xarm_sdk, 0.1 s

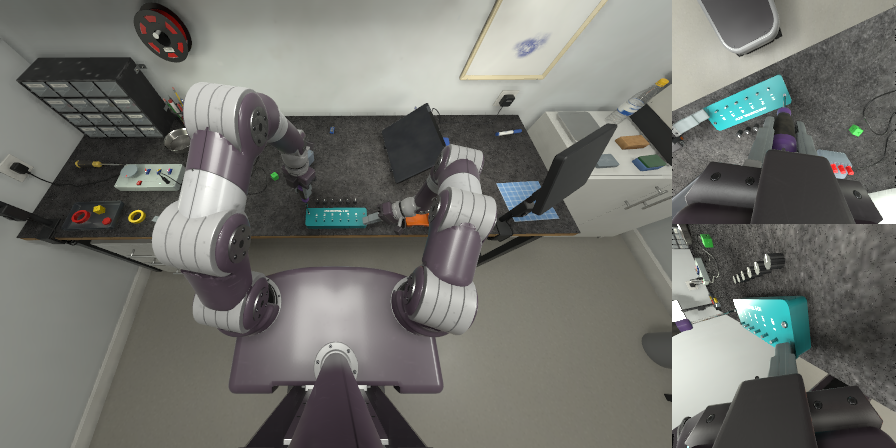R 410 -122 46, -1 81 -58, 1 -58 -81, 0. L 444 114 206, 1 0 -100, 55 84 0, 29. Base. Head 0 64. Camera 2 0 855, 44 0 -90, 0 -100 0
right.set_servo_cartesian([409.5, -121.7, 46.4, -125.7, -0.3, 0.8])
right.set_gripper_position(0)
left.set_servo_cartesian([443.8, 113.8, 206.3, 179.7, 0.4, 146.9])
left.set_gripper_position(263)
base.move(0.0, 0.0, 0.0)
head.move(0.0, 64.1)

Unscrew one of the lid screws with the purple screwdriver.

right.set_servo_cartesian([409.0, -120.9, 37.8, -127.0, -0.2, 0.8])
left.set_servo_cartesian([444.7, 106.7, 237.6, 179.8, 0.3, 137.4])
left.set_gripper_position(3)
base.move(0.2, 0.1, 0.0)
